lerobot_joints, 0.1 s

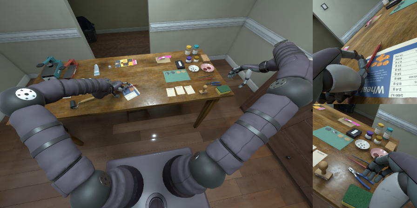R joints 53 35 16 52 17 71 -53, 526 -633 910, -4 31 -95, 99 15 0, 89, tips 15 -10 139, 21 94 141, 4 93 141, -13 95 136, -27 97 121. L joints 26 46 31 100 3 -5 -56, 703 152 747, 27 -17 -95, -80 51 -32, 0, tips 34 -88 106, 31 -117 140, 5 -31 68, -8 -30 61, -21 -30 57. Torso joints 418. Camera 44 -13 1452, 57 -9 -82, -16 -99 0
{"right_j1.pos": 53.4, "right_j2.pos": 34.7, "right_j3.pos": 15.6, "right_j4.pos": 52.3, "right_j5.pos": 16.8, "right_j6.pos": 70.6, "right_j7.pos": -53.3, "right_grip.pos": 78, "right_thumb_x.pos": 14.6, "right_thumb_y.pos": -10.3, "right_thumb_z.pos": 139.3, "right_index_x.pos": 21.2, "right_index_y.pos": 94.0, "right_index_z.pos": 140.5, "right_middle_x.pos": 4.1, "right_middle_y.pos": 93.3, "right_middle_z.pos": 140.8, "right_ring_x.pos": -12.8, "right_ring_y.pos": 94.7, "right_ring_z.pos": 135.9, "right_little_x.pos": -27.2, "right_little_y.pos": 96.7, "right_little_z.pos": 121.1, "left_j1.pos": 25.7, "left_j2.pos": 45.9, "left_j3.pos": 30.5, "left_j4.pos": 100.2, "left_j5.pos": 3.5, "left_j6.pos": -5.0, "left_j7.pos": -56.4, "left_grip.pos": 0, "left_thumb_x.pos": 34.3, "left_thumb_y.pos": -88.2, "left_thumb_z.pos": 105.6, "left_index_x.pos": 30.6, "left_index_y.pos": -116.7, "left_index_z.pos": 139.9, "left_middle_x.pos": 5.2, "left_middle_y.pos": -31.4, "left_middle_z.pos": 67.6, "left_ring_x.pos": -8.4, "left_ring_y.pos": -29.5, "left_ring_z.pos": 61.5, "left_little_x.pos": -21.4, "left_little_y.pos": -30.1, "left_little_z.pos": 56.6, "t1.pos": 417.9}

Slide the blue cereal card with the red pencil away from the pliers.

{"right_j1.pos": 53.4, "right_j2.pos": 34.7, "right_j3.pos": 15.6, "right_j4.pos": 52.3, "right_j5.pos": 16.7, "right_j6.pos": 70.6, "right_j7.pos": -53.3, "right_grip.pos": 78, "right_thumb_x.pos": 14.7, "right_thumb_y.pos": -10.4, "right_thumb_z.pos": 139.3, "right_index_x.pos": 21.2, "right_index_y.pos": 93.4, "right_index_z.pos": 140.9, "right_middle_x.pos": 4.2, "right_middle_y.pos": 93.5, "right_middle_z.pos": 140.8, "right_ring_x.pos": -13.0, "right_ring_y.pos": 94.6, "right_ring_z.pos": 135.8, "right_little_x.pos": -27.1, "right_little_y.pos": 96.9, "right_little_z.pos": 121.1, "left_j1.pos": 25.2, "left_j2.pos": 47.2, "left_j3.pos": 29.0, "left_j4.pos": 96.0, "left_j5.pos": 2.7, "left_j6.pos": -1.7, "left_j7.pos": -55.9, "left_grip.pos": 0, "left_thumb_x.pos": 34.2, "left_thumb_y.pos": -88.2, "left_thumb_z.pos": 105.6, "left_index_x.pos": 28.3, "left_index_y.pos": -109.8, "left_index_z.pos": 142.2, "left_middle_x.pos": 5.2, "left_middle_y.pos": -31.4, "left_middle_z.pos": 67.4, "left_ring_x.pos": -8.4, "left_ring_y.pos": -29.5, "left_ring_z.pos": 61.4, "left_little_x.pos": -21.4, "left_little_y.pos": -30.1, "left_little_z.pos": 56.5, "t1.pos": 417.7}
